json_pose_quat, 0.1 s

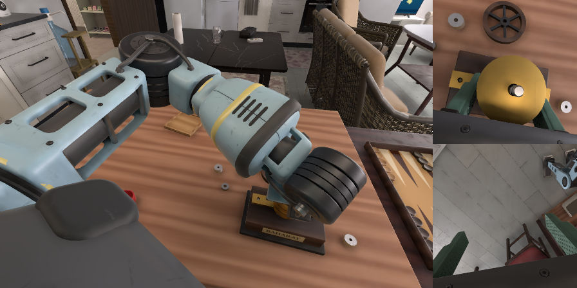R 14 -527 1052, 0 0 -100, 0 100 0, 110. L 488 92 903, 47 19 -86, 40 -92 1, 63. Base. Head 40 42. Camera 188 53 1291, 57 47 -67, 64 -77 0
{"right": {"position": [0.014, -0.527, 1.052], "rotation": [0.001, 0.000, -1.000, 0.001], "gripper": 0.110}, "left": {"position": [0.488, 0.092, 0.903], "rotation": [0.047, -0.945, -0.198, -0.257], "gripper": 0.063}, "base": [0.000, 0.000, 0.000], "head": [0.692, 0.734]}

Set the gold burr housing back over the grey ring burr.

{"left": {"position": [0.488, 0.092, 0.899], "rotation": [0.047, -0.945, -0.198, -0.258], "gripper": 0.053}, "head": [0.690, 0.734]}
